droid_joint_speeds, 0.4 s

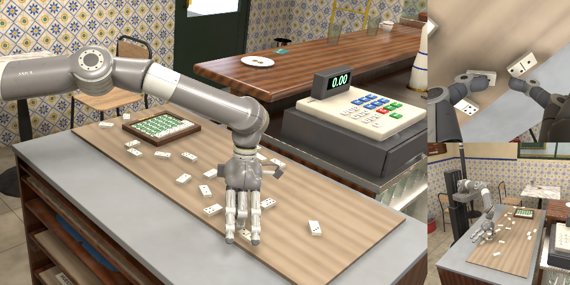R joints 14 77 -49 41 14 88 53, 694 -414 32, -9 -15 -99, -51 -84 17, 31, tips 0 -28 158, 30 124 157, 0 26 160, -30 125 157. Torso joints 827. Base. Camera 80 -1200 738, 49 75 -44, 85 -52 7

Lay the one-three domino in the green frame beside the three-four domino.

[-0.02, -0.01, -0.17, -0.01, 0.15, 0.16, 0.37, 0.79, 0.000, 0.004, -0.003, 0.000, 0.000, 0.000, 0.000, 0.000, 0.000, 0.000, 0.000, 0.000, 0.000, 0.000, 0.000, 0.000]
